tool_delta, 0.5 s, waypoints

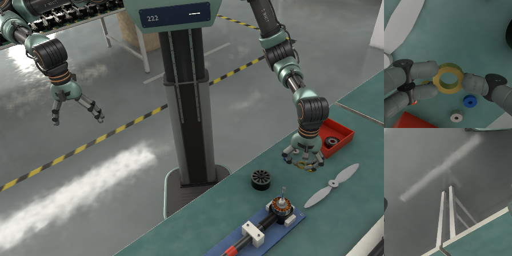R -431 573 783, 0 100 0, 100 0 4, 126, tips 0 -75 146, 12 74 147, -12 74 147. L 294 778 699, 0 100 0, -94 0 35, 21, tips 0 21 129, 12 -17 131, -12 -17 131. Base. Camera 868, -6 64 77, 100 10 0

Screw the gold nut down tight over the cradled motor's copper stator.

R499500500500500500500 L599526431500499435485t500495498i500506497m500506497 B500500500
